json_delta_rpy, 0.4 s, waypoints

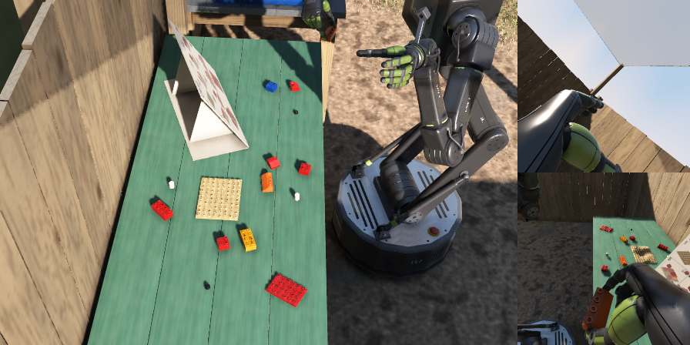R 354 -109 305, -42 30 -86, 58 82 0, 38, tips 15 10 124, 16 82 125, 6 45 62, -10 43 56, -22 42 51. L 433 445 623, 98 9 16, 14 -92 -35, 96, tips 15 12 123, 21 -106 124, 4 -106 125, -13 -107 122, -28 -104 102. Base. Camera 921 1516 1512, -14 -65 -74, -98 19 2

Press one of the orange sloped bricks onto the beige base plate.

{"right": {"position": {"x": -0.1, "y": -2.4, "z": 0.3}, "grip": 0.24, "thumb": {"thumb_x": 2.1, "thumb_y": 27.2, "thumb_z": -4.1}, "index": {"index_x": 1.6, "index_y": -27.6, "index_z": -5.0}, "middle": {"middle_x": 0.0, "middle_y": 0.0, "middle_z": -0.1}, "ring": {"ring_x": -0.1, "ring_y": 0.3, "ring_z": -0.3}, "little": {"little_x": 0.6, "little_y": -0.8, "little_z": 0.2}}, "left": {"position": {"x": -0.2, "y": -3.4, "z": 1.6}, "rotation": {"roll": 0.0, "pitch": -0.1, "yaw": 0.0}}, "base": {"forward": 5.9, "left": 14.4, "turn_left": -0.2}}
